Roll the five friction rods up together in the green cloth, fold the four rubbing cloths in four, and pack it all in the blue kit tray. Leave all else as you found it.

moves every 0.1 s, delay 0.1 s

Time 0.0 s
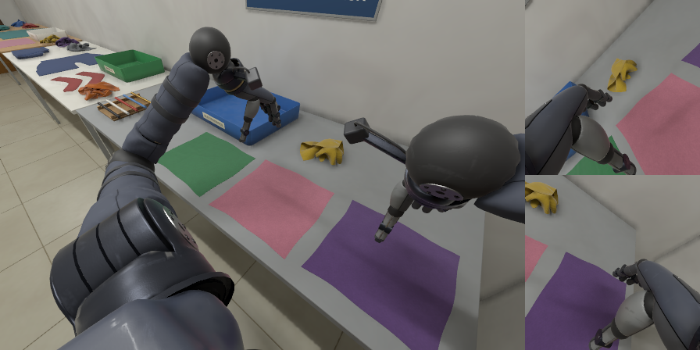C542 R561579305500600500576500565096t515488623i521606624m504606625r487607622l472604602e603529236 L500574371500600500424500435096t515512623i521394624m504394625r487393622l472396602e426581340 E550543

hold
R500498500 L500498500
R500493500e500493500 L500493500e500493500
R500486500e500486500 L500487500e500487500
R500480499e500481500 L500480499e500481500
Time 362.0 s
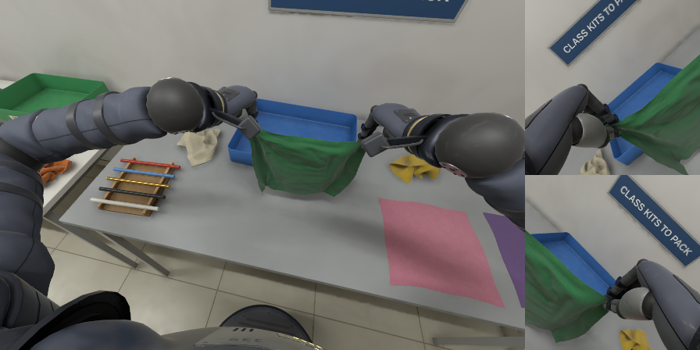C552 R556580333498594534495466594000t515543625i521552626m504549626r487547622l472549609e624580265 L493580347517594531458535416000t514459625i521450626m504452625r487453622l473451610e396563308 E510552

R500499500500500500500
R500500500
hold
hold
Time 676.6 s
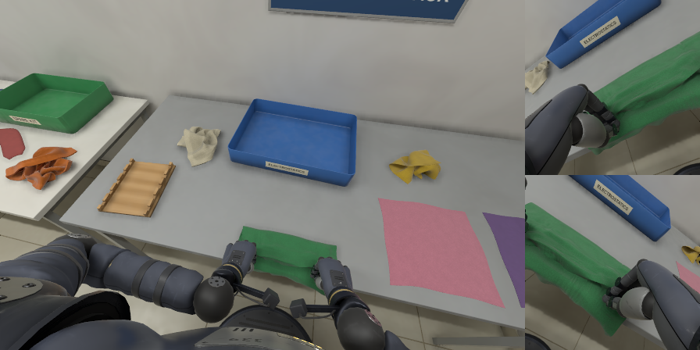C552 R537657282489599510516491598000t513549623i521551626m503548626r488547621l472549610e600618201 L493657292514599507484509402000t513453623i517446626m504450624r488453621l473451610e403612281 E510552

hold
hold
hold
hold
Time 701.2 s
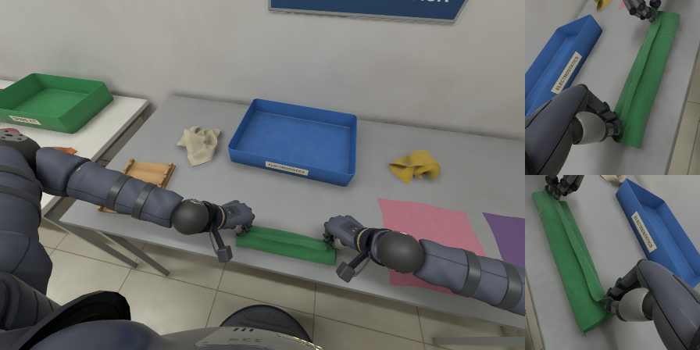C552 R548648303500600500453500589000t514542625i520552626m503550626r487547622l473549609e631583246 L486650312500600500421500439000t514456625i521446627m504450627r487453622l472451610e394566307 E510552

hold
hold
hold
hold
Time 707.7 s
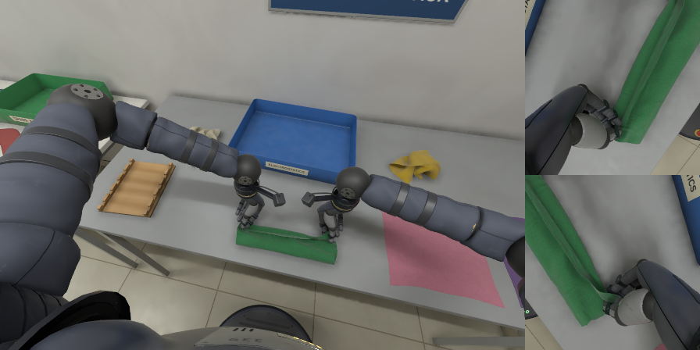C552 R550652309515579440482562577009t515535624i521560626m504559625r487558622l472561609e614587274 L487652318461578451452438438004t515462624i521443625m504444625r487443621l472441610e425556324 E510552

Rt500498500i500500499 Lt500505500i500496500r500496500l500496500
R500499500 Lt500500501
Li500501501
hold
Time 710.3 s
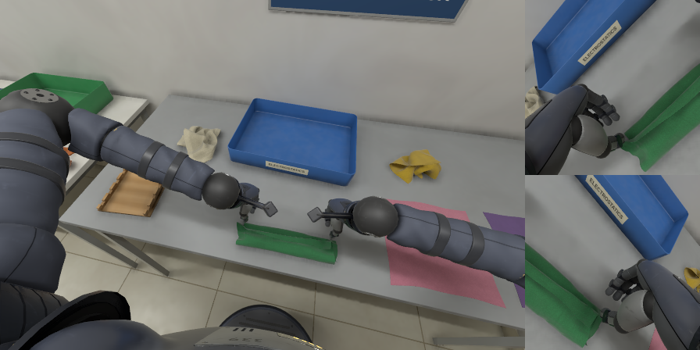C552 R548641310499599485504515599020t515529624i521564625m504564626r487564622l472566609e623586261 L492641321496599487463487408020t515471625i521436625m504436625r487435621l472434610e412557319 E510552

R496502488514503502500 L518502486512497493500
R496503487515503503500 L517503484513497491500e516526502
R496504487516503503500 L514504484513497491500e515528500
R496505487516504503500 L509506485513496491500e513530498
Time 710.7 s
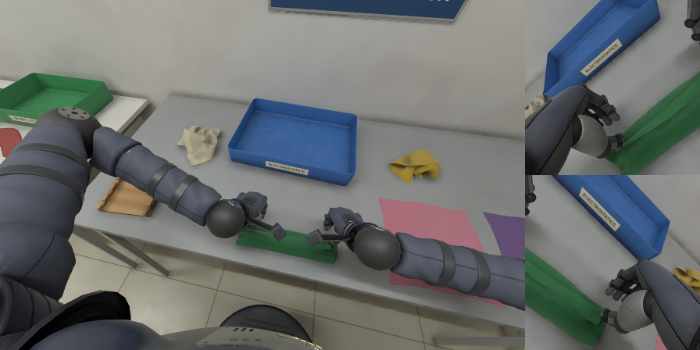C552 R546643306495600506509494599020t515529624i521564625m504564626r487564622l472566609e624591253 L499643316508600505467507406020t515471625i521436625m504436625r487435621l472434610e418569320 E510552

R496507487516503503500 L506508486513496491500
R497512489515502501500 L502512488512498492500
R498516490513501500500 L500516490511499494500e502532488
R498515493509501500500 L499515493508499496500e498527488
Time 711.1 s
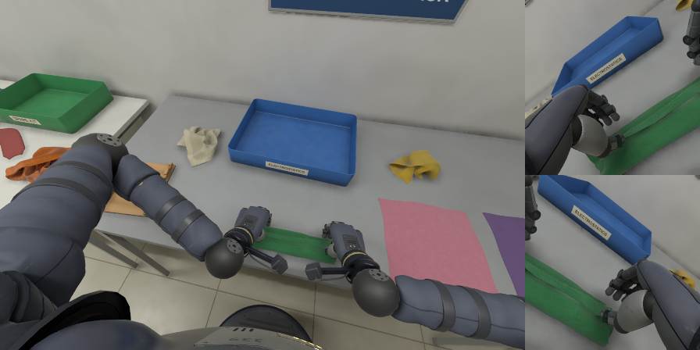C552 R545647302493596529513473595020t515529624i521564625m504564626r487564622l472566609e623597244 L502647311519595523473528408020t515471625i521436625m504436625r487435621l472434610e421583317 E510552

R498511496505500500500 L499511496505500498500e497519490
L499506499
R501502500501500499500
hold
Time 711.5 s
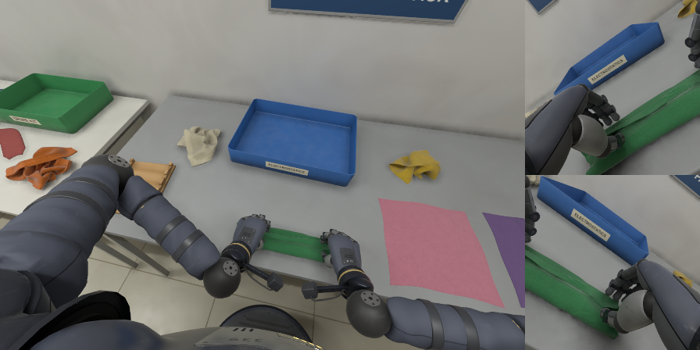C552 R545651300493593535513466593020t515529624i521564625m504564626r487564622l472566609e623599242 L502651310521593530474534410020t515471625i521436625m504436625r487435621l472434610e421588314 E510552

hold
hold
R500500503 L500501502
R501501505500500501500 L501502505
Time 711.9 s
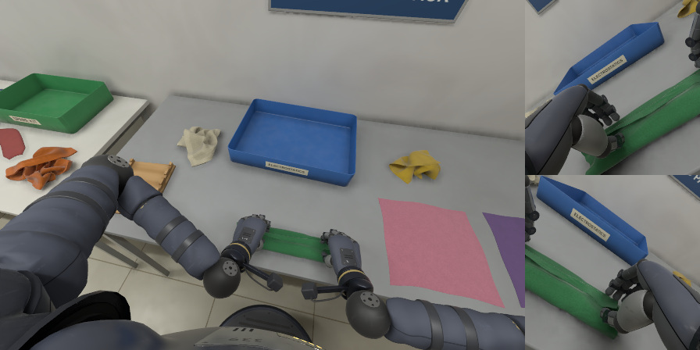C552 R545651301493593535513466593020t515529624i521564625m504564626r487564622l472566609e623600242 L502651310521593529474534410020t515471625i521436625m504436625r487435621l472434610e421588314 E510552

R502501506 L501501506
R502501506e501497505 L501501505
R501500506 L501501505
R501500506 L501500505
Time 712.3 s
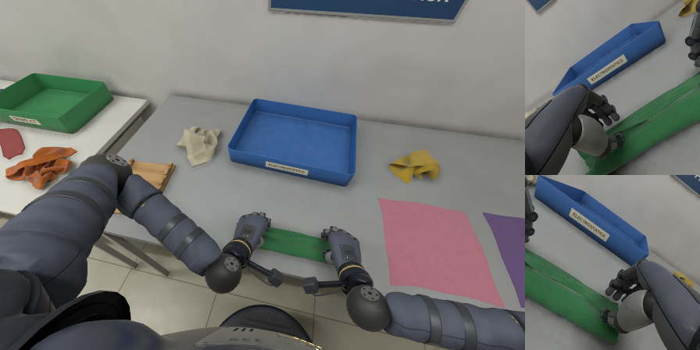C552 R545651303492593535514466593020t515529624i521564625m504564626r487564622l472566609e623598244 L502651312521593529474534410020t515471625i521436625m504436625r487435621l472434610e420587314 E510552

R501500506 L501500505
R502500506 L501500505
R502500506 L501500505
R501501506 L501500505
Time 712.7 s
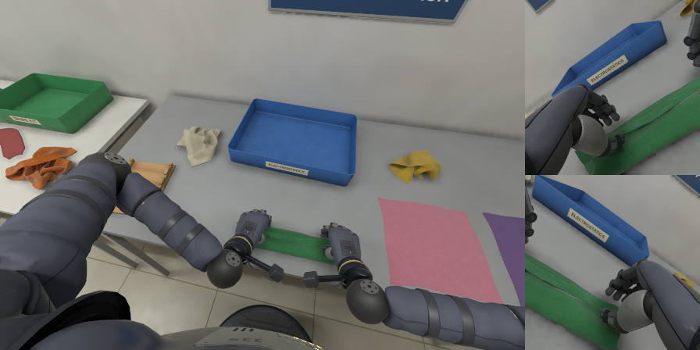C552 R546651306492593535514466593020t515529624i521564625m504564626r487564622l472566609e623598245 L502651315521593529474534410020t515471625i521436625m504436625r487435621l472434610e420586314 E510552

R501500506 L501500505
R501500506 L501500505
R502500506 L501500505
R501501506 L501500505
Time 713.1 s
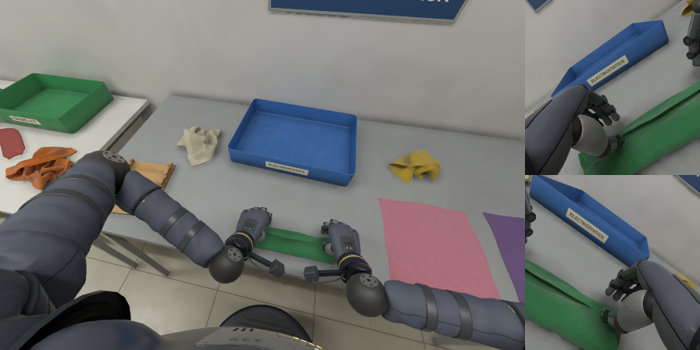C552 R547652309492593535514466593020t515529624i521564625m504564626r487564622l472566609e623598246 L503652317521593529474534410020t515471625i521436625m504436625r487435621l472434610e420585315 E510552

R501501506 L501500504e502496503
R501500506 L501500504
R502500506 L501500505
R502500506 L501500506
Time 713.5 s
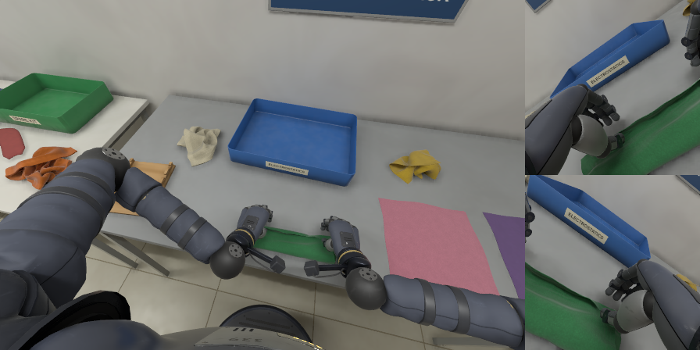C552 R547652311492593535514466593020t515529624i521564625m504564626r487564622l472566609e623597247 L503651319521593529474534410020t515471625i521436625m504436625r487435621l472434610e420584315 E510552

R501500506 L501500505
R501500505 L501500504
R501501503 L501500503
hold
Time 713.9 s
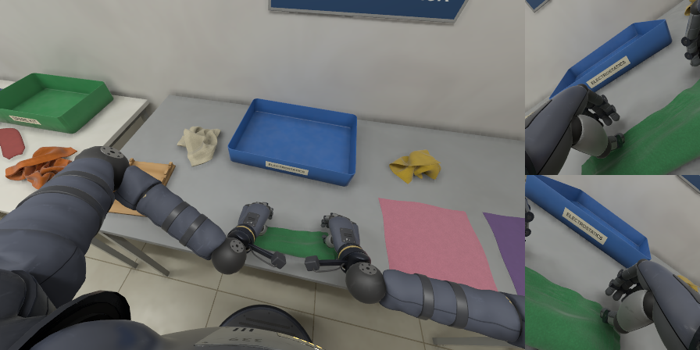C552 R548652313492593535514466593020t515529624i521564625m504564626r487564622l472566609e623597247 L504652321521593529474534410020t515471625i521436625m504436625r487435621l472434610e420583316 E510552

hold
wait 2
R501500506 L501500506
R502500512499500499500t500499500i500501500m500501500r500501500l500501500e499496509 L502499512499500501500i500499500m500499500r500499500l501499500
R503491514496500499500e501491512 L502492513497500502500
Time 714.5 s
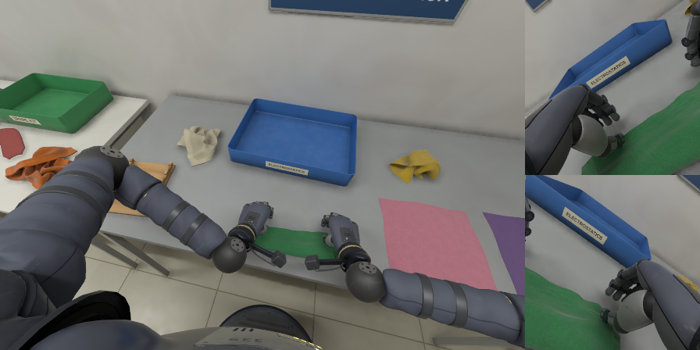C552 R548652315493593535514466593020t515529624i521564625m504564626r487564622l472566609e623596249 L504651323521593529474534410020t515471625i521436625m504436625r487435621l472434610e420582316 E510552

R503481511494499499500t500498500i500502500m500502500r500502500l500502500e504487511 L500484510496501503500t500502500i500498500m500498500r500498500l500498500
R506476504494499498500e508483508 L495479505496501504500i500498500
R509476498495499497500t500498500i500502500m500502500r500503500l500502500 L489477503496501505500t500503500i500497500m500498500r500498500l500497500
R512478495495499496500 L484478503497501505500i500498500e484475501
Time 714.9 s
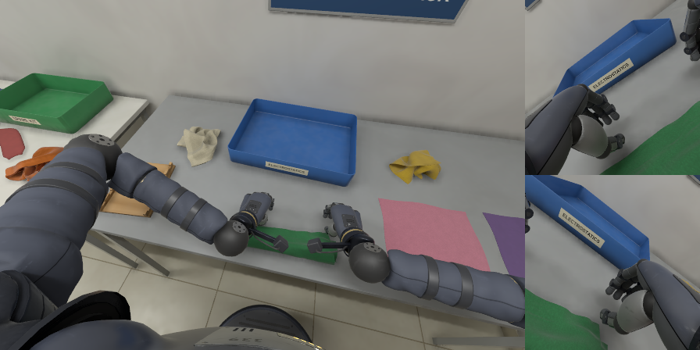C552 R550645318495596528512473596024t515527624i521566625m504566626r487566622l472568609e625590252 L503645326516596524471527408024t515472625i521434625m504434625r487433621l472432610e417574318 E510552

R514480494496498497500t500498500i500502500m500502500l500502500 L481481503497501505500i500498500m500498500r500498500e483475499
R515483493496499497500 L479484503497501504500m500499500e480477496
R515486492496499498500t500498500r500501500l500502500 L478485503498501504500t500502500i500499500m500499500r500498500l500499500
R515487491497499498500i500501500 L478486502498501504500m500499500
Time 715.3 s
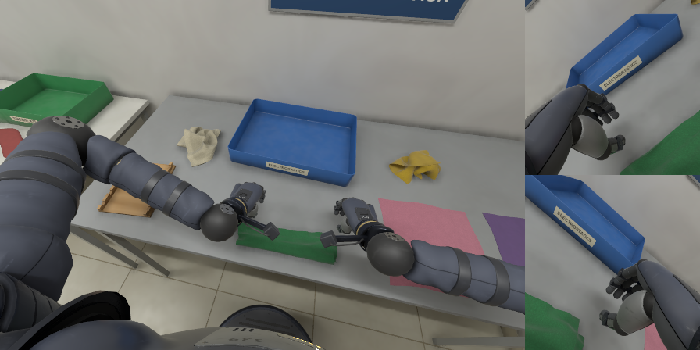C552 R556636315499598521509479597028t515525624i521568625m504569626r487568622l472570609e630582249 L494637327510598519468521408027t515474624i521432625m504432625r487431622l473430610e408564316 E510552

R515487491497499498500m500501500 L478487502498501503500i500499500l500499500
R512491493 L483491502498501502500
R508495495498500499500 L489494501
R504498498499500499500 L494497501500500501500
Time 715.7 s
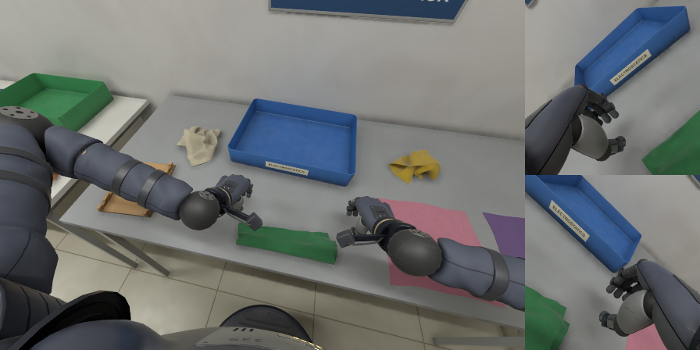C552 R562632312501598518507482598030t515524624i521569625m504569626r487569622l472571609e634577245 L486632328507598516466518408030t514476624i521431625m504431625r487430622l473429610e400558312 E510552

hold
R500500500
hold
hold
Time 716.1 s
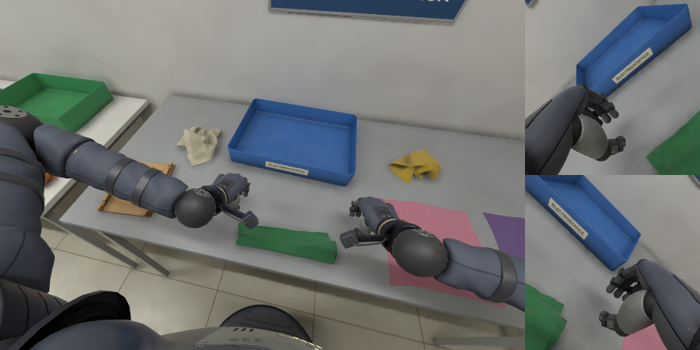C552 R563632311501598517507483598030t515524624i521569625m504569626r487569622l472571609e634577245 L485632328506598517466518408030t514476624i521431625m504431625r487430622l473429610e399558312 E510552

B500500504
B500500510
R500500500 B500500518
B500500524
B500500531
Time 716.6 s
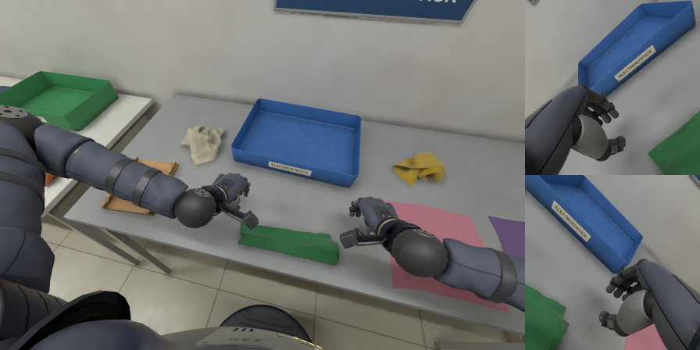C552 R563632311501598517507483598030t515524624i521569625m504569626r487569622l472571609e633577246 L485632328506598517466518408030t514476624i521431625m504431625r487430622l473429610e398558311 E510552

R499500500 L499500499 B500500538
B500500545
B500500550
L499500500 B500500555
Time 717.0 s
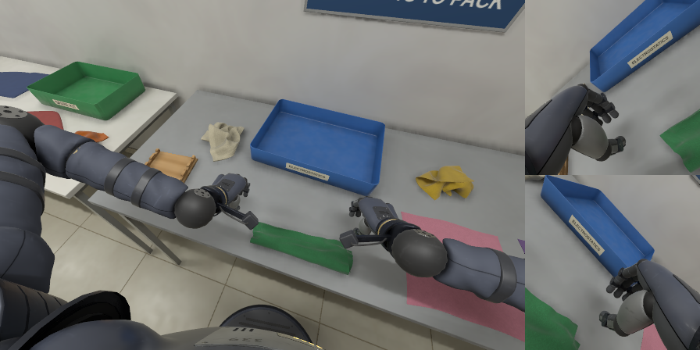C552 R563632311501598517507483598030t515524624i521569625m504569626r487569622l472571609e633577247 L485632328506598517466518408030t514476624i521431625m504431625r487430622l473429610e397558310 E510552

R499499500 B500500560
B500500566
B500500570
B500500573
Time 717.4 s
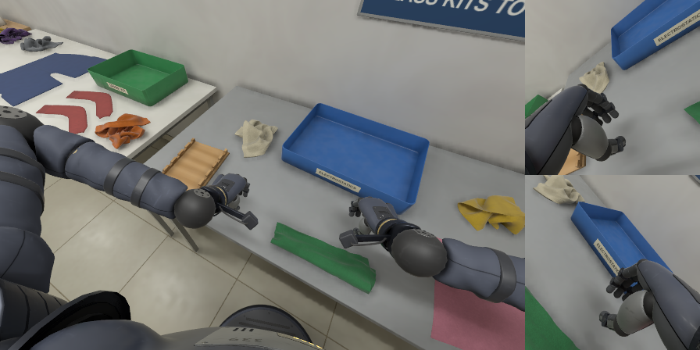C552 R563632311501598517507483598030t515524624i521569625m504569626r487569622l472571609e633577248 L485632328506598517466518408030t514476624i521431625m504431625r487430622l473429610e397558309 E510552

B500500576
R500500500 B500500580
B500500582
R499500500 L499500500 B500500583
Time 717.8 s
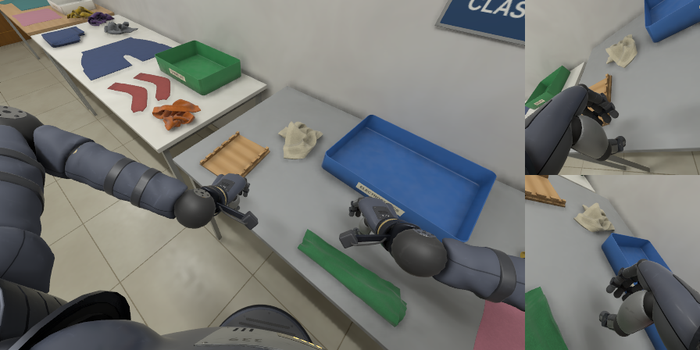C552 R563632311501598517507483598030t515524624i521569625m504570626r487569622l472571609e633577249 L485632328506598517466518408030t514476624i521431625m504431625r487430622l473429610e396558308 E510552

Le502497501 B500500584
B500500585
B500500584
B500500583
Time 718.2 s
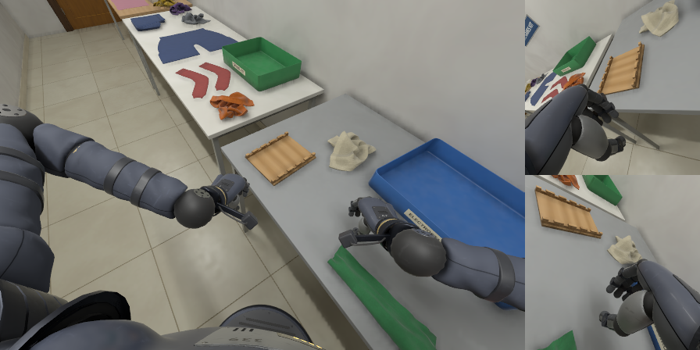C552 R562632311501598517507483598030t515524624i521569625m504570626r487569622l472571609e633577249 L484632328506598517466518408030t514476624i521431625m504431625r487430622l473429610e397557309 E510552

B500500582
B500500580
B500500577
B500500573
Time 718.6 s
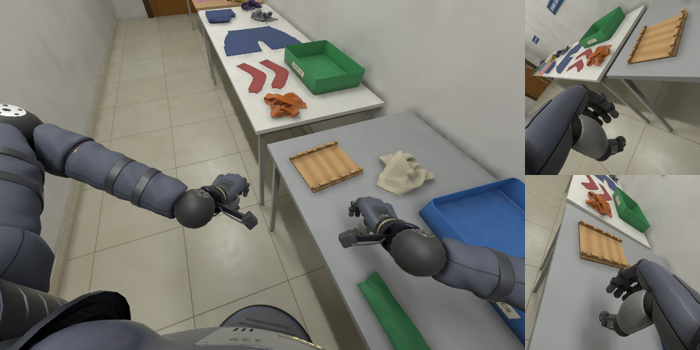C552 R563632311501599517507483598030t515524624i521569625m504570626r487569622l472571609e633577249 L484632328506598517466518408030t514476624i521431625m504431625r487430622l473429610e397557309 E510552

B500500570
B500500565
B500500561
B500500555
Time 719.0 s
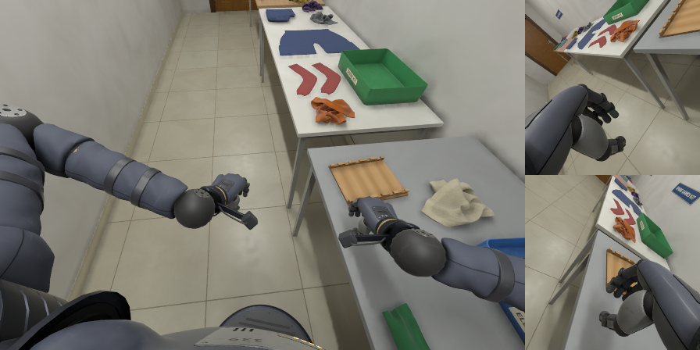C552 R563632311502599517507483598030t515524624i521569625m504570626r487569622l472571609e633577248 L484632328506598517466518408030t514476624i521431625m504431625r487430622l473429610e398558310 E510552

R501500500 B500500550
L501500500 B500500543
R501500499 B500500537
B500500531
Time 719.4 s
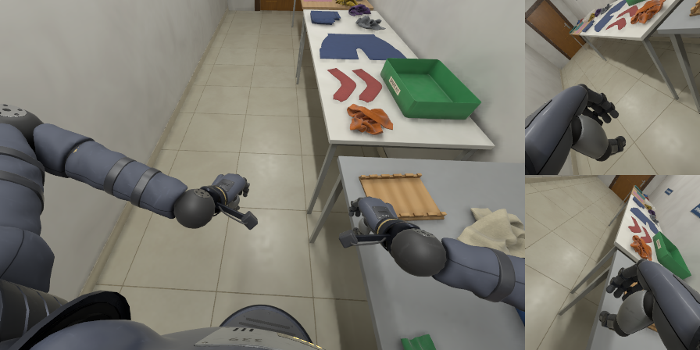C552 R563632312502598517507483598030t515524624i521569625m504570626r487569622l472571609e633577246 L485632328506598517466518408030t514476624i521431625m504431625r487430622l473429610e399558311 E510552

B500500525
B500500517
R501500499 L501499500 B500500510
B499500503
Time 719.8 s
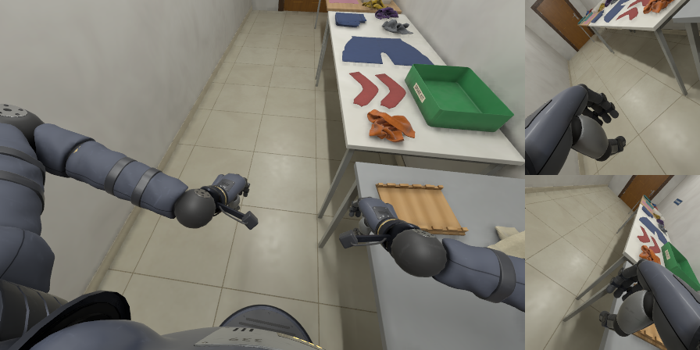C552 R563632311502598517507483598030t515524624i521569625m504570626r487569622l472571609e634577245 L485632328506598517466518408030t514476624i521431625m504431625r487430622l473429610e400558312 E510552

B494500500
L501500499 B486500499
B477500499
R499498497 B468500499
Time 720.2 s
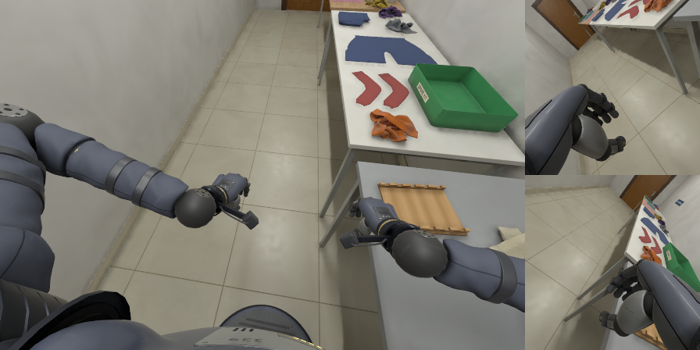C552 R563632311501599517507483598030t515524624i521569625m504570626r487569622l472571609e633577242 L485632327506598516466517408030t514476624i521431625m504431625r487430622l473429610e400557309 E510552

B460500500
B453500500
B447500500
B442500500
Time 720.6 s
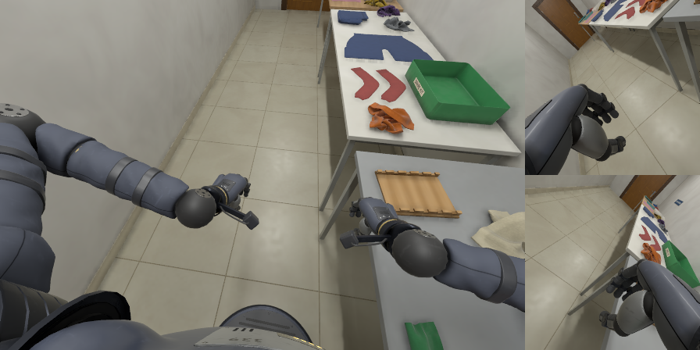C552 R563632311501599517507483598030t515524624i521569625m504570626r487569622l472571609e633577241 L485632328506598517466518408030t514476624i521431625m504431625r487430622l473429610e400558309 E510552

B438500500
B434500499
B431500499
B430500499
